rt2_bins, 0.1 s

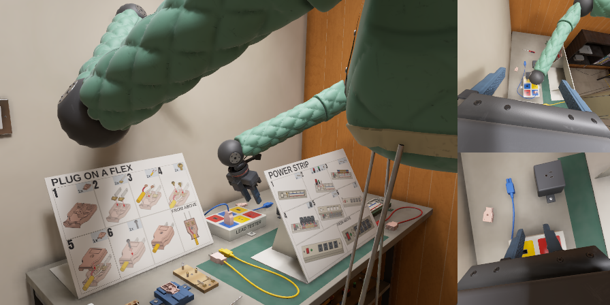R 586 -518 80, -18 -46 -87, -96 28 6, 38. L 730 -334 528, -39 -68 -62, -88 48 2, 110. Base. Camera 74 627 517, 46 -86 -21, -88 -47 0

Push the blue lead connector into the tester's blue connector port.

0 131 111 127 111 131 129 166 128 128 128 128 128 128 0 128 128 128
